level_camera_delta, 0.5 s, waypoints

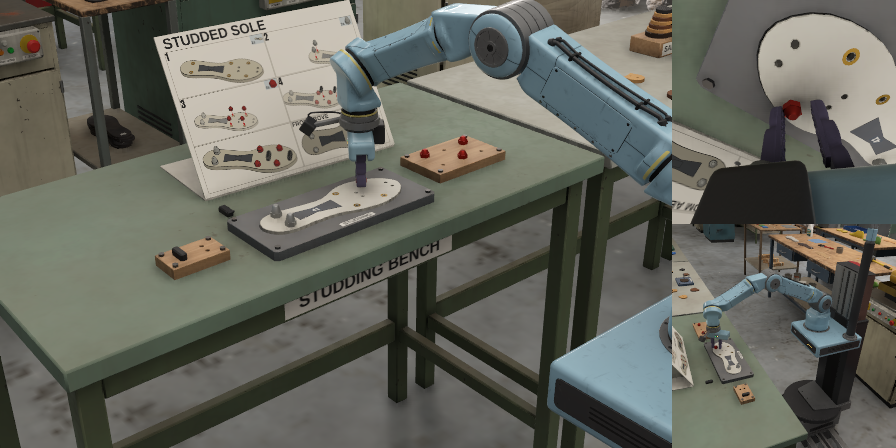R 25 688 1557, 0 100 0, 3 0 -100, 26. Base. Camera 1608, -1 45 89, 100 3 0

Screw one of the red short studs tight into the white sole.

R492501500500411500500 B500500500
